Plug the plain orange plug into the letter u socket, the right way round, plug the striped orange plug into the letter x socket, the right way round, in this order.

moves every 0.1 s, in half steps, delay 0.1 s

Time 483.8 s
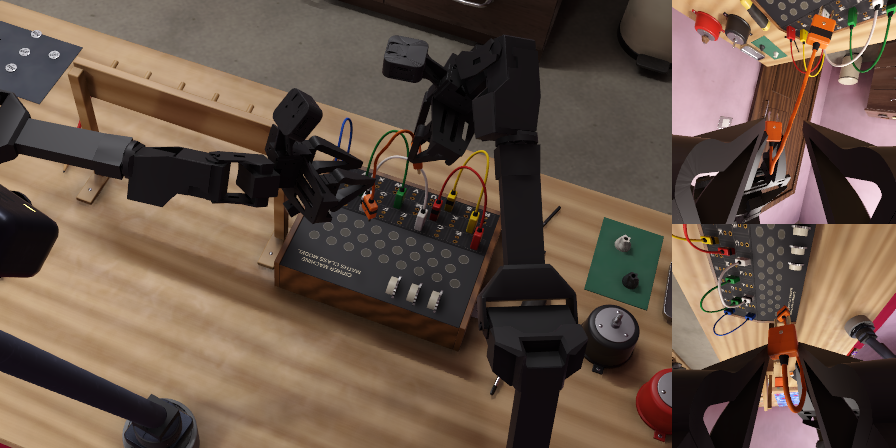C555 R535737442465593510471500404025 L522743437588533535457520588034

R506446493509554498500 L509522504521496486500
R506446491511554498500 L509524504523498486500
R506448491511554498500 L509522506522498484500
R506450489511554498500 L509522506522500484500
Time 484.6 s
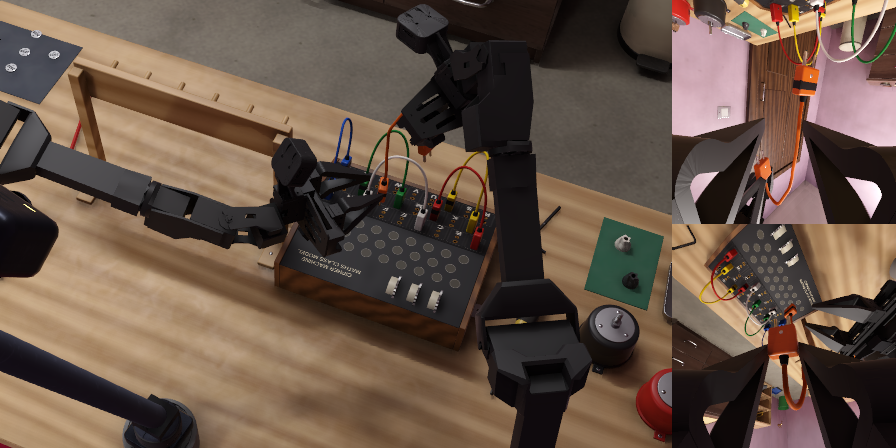C555 R538730443482594530419503441025 L526756439590512543456509590034

R507456487512548501500 L508518510520502482500
R505458487512544501500 L507516514518502483500
R505460487512540501500 L505514515517502485500
R505460487512536501500 L503510513515502485500
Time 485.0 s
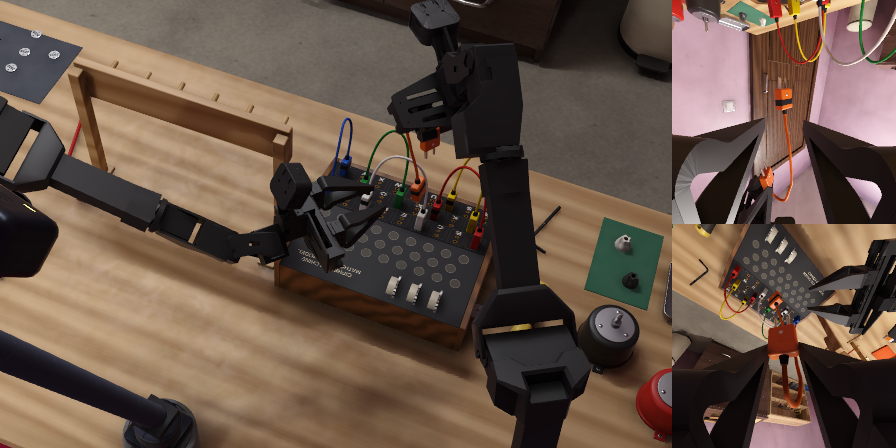C555 R540728443491593536406504465025 L527761440591501541459504591034

R505462487512532502500 L504506511513504484500
R505464487512530502500 L502502509511504486500
R505464487512526502500 L502500509511504488500
R503466486512522502500 L502496509508502489500
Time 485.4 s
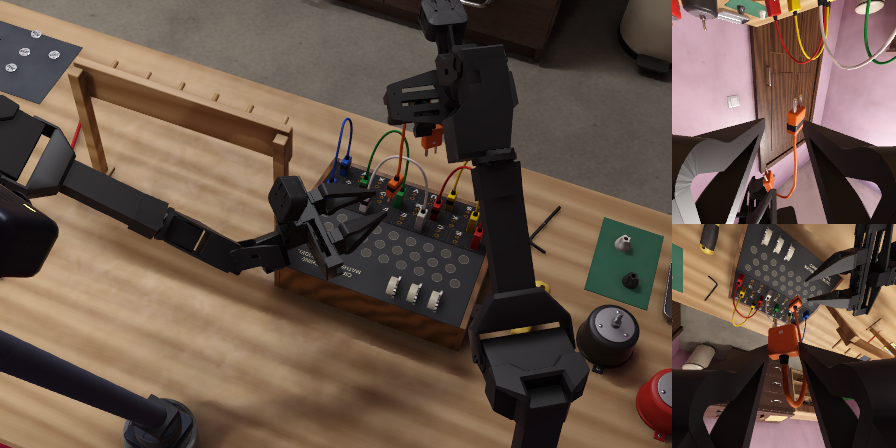C555 R541727443498592539402505483025 L528765441592494539461501592034

R503468486510516502500 L502494509508502489500
R503468486510512502500 L500492508
L500488508
R501470486508504502500
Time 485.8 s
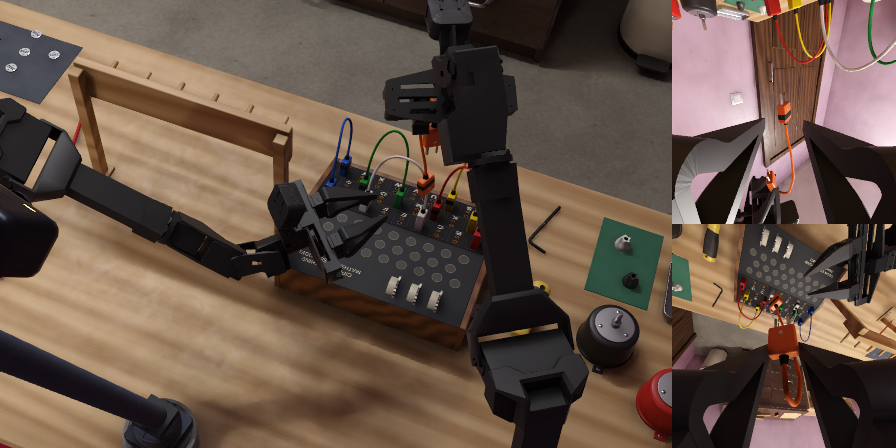C555 R541726443501592540401505491025 L528767441592490538462499593034

hold
hold
hold
hold
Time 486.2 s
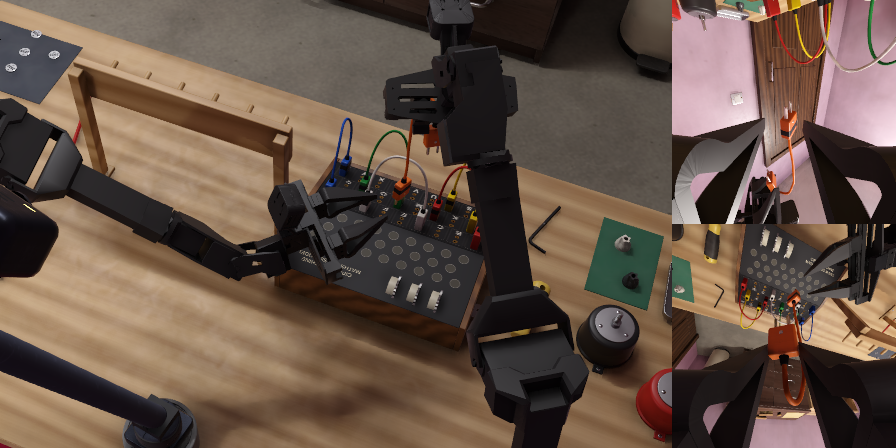C555 R541726443501591540401505491025 L528767441592490537462498593034

hold
hold
hold
hold
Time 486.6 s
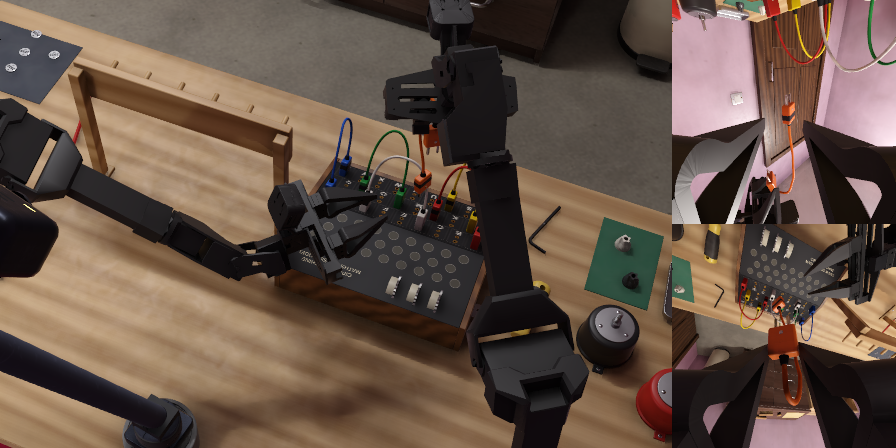C555 R541726443501591540401505491025 L528767441592490537462498593034

hold
hold
hold
hold
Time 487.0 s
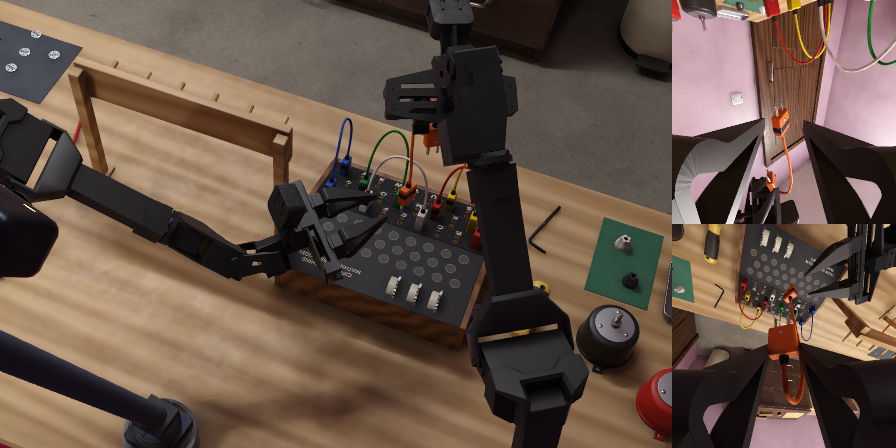C555 R541726443501591540401505491025 L528767441592490537462498593034

hold
hold
hold
hold
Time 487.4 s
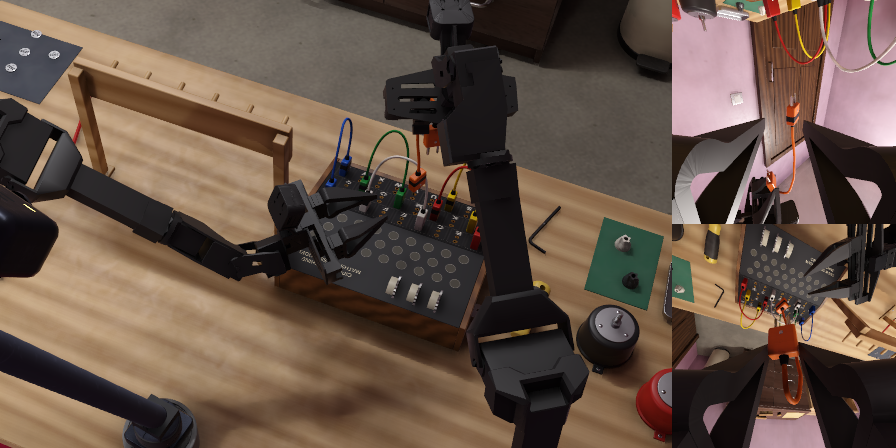C555 R541726443501591540401505491025 L528767441592490537462498593034

hold
hold
hold
hold
